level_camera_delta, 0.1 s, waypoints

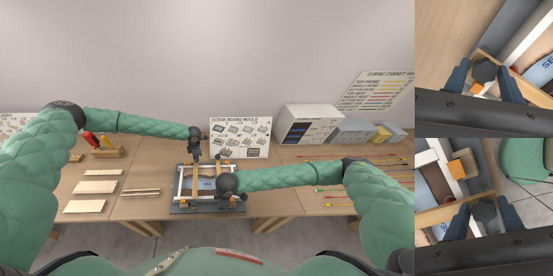R 75 726 246, 0 100 0, -5 0 -100, 46. L -75 726 522, 0 100 0, 40 0 -92, 46. Base. Head 0 46. Camera 836, 0 72 69, 100 0 0

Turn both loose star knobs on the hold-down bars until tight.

R500499500500417500500 L501500500500417500500 B500500500 E500499
